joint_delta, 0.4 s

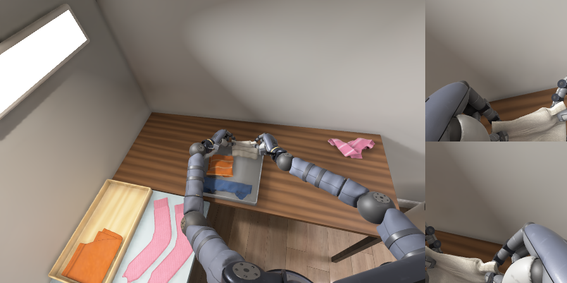R joints 70 -12 -89 47 9 -30 111, 687 253 130, 28 63 -72, 94 -2 35, 0, tips 15 39 123, 17 53 124, 6 45 63, -10 43 56, -22 42 50. L joints 37 40 -12 62 91 -52 -19, 689 361 128, 26 -62 -74, -94 2 -34, 0, tips 16 -37 124, 17 -53 125, 6 -45 62, -10 -43 56, -22 -41 51. Torso joints 671. Base. Camera 54 213 972, 58 24 -78, 21 -97 -14

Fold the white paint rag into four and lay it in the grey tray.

R477525482608461398525500t504526488i505476487m500500500r499500501l500500500 L394535533604506529522500t503470486i505526486m500500501r500500500l500500500 B500500500
